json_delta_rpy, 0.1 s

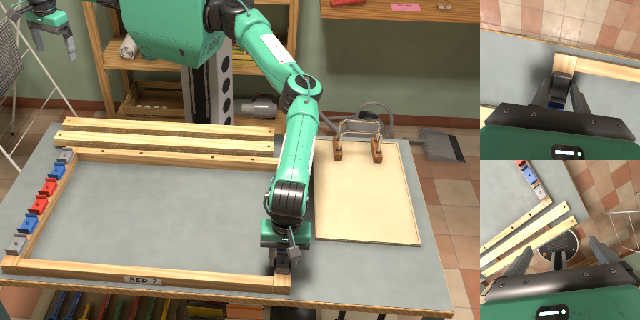R 486 -120 321, 0 0 -100, 0 -100 0, 110. L 671 680 53, 1 0 -100, 39 -92 0, 42. Base. Camera 1377 935 1012, -67 -35 -65, -46 89 0

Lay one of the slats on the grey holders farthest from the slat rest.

{"left": {"position": {"x": -0.1, "y": -0.5, "z": 0.1}}}
